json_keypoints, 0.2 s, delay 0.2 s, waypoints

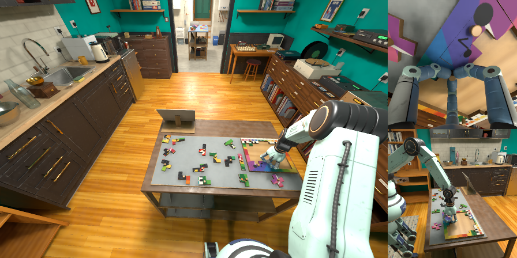R 477 -245 830, 1 -1 -100, 99 16 1, 7, tips 0 -11 131, 10 5 132, -10 6 131. Base. Camera 50 212 1563, 70 2 -72, 3 -100 0
{"arm": {"points": [475.4, -243.6, 949.9, 463.6, -246.6, 829.7, 489.9, -242.5, 830.0], "thumb": [0.0, -11.2, 131.3], "index": [9.6, 5.5, 131.5], "middle": [-10.3, 5.6, 131.3]}, "base": [0.0, 0.0, 0.000]}

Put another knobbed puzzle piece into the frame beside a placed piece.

{"arm": {"points": [475.4, -243.5, 949.9, 454.1, -248.1, 829.6, 499.4, -241.0, 830.1], "thumb": [0.0, -21.0, 132.7], "index": [17.9, 10.1, 132.0], "middle": [-18.7, 10.2, 131.9]}, "base": [0.0, -0.5, 0.000]}
